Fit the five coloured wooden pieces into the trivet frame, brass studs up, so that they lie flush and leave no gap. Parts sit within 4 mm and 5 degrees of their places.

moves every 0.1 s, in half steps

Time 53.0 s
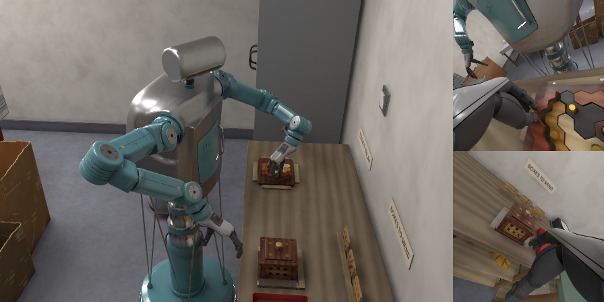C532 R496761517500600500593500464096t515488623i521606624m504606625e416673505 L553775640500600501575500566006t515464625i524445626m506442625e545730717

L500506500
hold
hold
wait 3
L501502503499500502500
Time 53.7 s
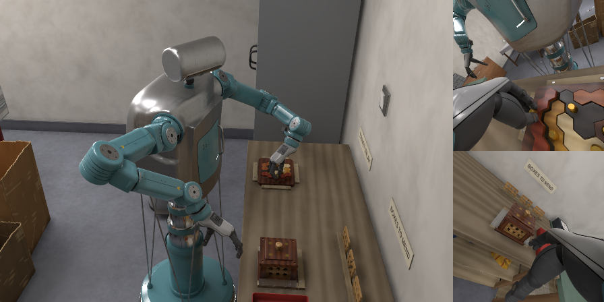C532 R496761517500600500593500464096t515488623i521606624m504606625e416673505 L553776640500600500575500566006t515464625i524445626m506442625e545730717

L501502503500500506500
L501504503500498506500
L502506501
L502510501
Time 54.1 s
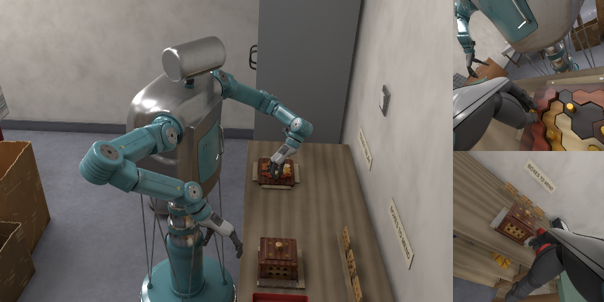C532 R496761517500600500593500464096t515488623i521606624m504606625e416673505 L553777640497600500574503567006t515464625i524445626m506442625e545731717

L500512500
L500510500
L500508500
L500506500
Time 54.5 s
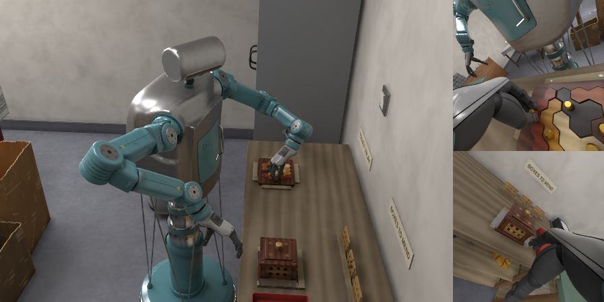C532 R496761517500600500593500464096t515488623i521606624m504606625e416673505 L553779640497600500575503567006t515464624i524445626m506442625e544731717

hold
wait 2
Lt501498500i500502500
L500498500500502500500t500499500i500500501m500501500
Lt500501500i500499500m500499500
